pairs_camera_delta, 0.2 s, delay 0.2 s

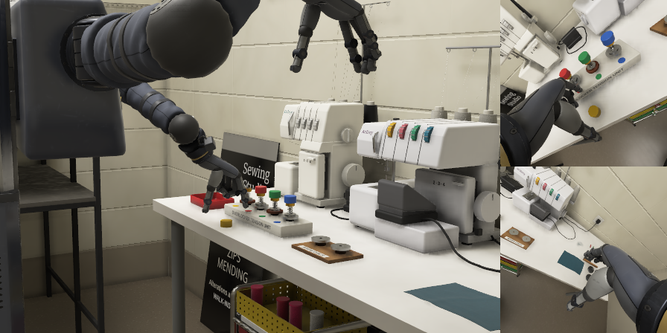R 124 -158 1026, -1 99 15, 91 -6 42, 96, tips 15 -12 123, 21 106 124, 4 106 125, -13 107 122, -28 104 102. L -61 98 1639, 0 99 15, -87 7 -49, 66, tips 15 8 124, 17 -103 125, 6 -44 82, -10 -40 66, -21 -39 60. Base. Camera 1134, 1 -99 -15

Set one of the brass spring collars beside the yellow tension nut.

R: position x=+0 y=+0 z=+0 | L: position x=+1 y=-4 z=+1 rotation rx=+0.0 ry=+0.5 rz=+0.1 grip=-2 thumb thumb_x=+0 thumb_y=-3 thumb_z=+1 index index_x=-1 index_y=+5 index_z=+1 middle middle_x=+0 middle_y=+0 middle_z=-7 ring ring_x=+0 ring_y=+0 ring_z=+0 little little_x=+0 little_y=+0 little_z=+0 | base forward=+0 left=+0 turn_left=+0.0
